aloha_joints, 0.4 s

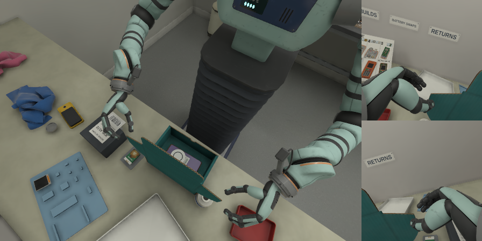R joints 15 38 -23 109 37 -44 99, 516 -165 181, 36 78 -51, 91 -42 0, 26, tips 13 21 104, 18 59 106, 4 59 105. L joints 12 32 -16 110 40 -48 91, 514 165 183, 37 -78 -50, -90 -43 1, 31, tips 13 -18 104, 17 -60 105, 3 -61 105. Torso joints 344. Base. Camera 611 58 638, -42 -22 -88, -55 83 6
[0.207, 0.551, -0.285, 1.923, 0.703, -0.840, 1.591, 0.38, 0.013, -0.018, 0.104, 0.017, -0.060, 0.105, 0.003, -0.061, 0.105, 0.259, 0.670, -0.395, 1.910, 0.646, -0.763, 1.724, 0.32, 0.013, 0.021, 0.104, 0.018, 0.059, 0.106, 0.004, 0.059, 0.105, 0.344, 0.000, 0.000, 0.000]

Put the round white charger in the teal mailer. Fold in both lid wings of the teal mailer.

[0.206, 0.543, -0.288, 1.921, 0.691, -0.839, 1.591, 0.30, 0.013, -0.021, 0.104, 0.017, -0.058, 0.105, 0.003, -0.060, 0.105, 0.260, 0.670, -0.395, 1.909, 0.648, -0.763, 1.724, 0.34, 0.013, 0.019, 0.105, 0.017, 0.060, 0.106, 0.004, 0.060, 0.106, 0.344, 0.000, 0.000, 0.000]
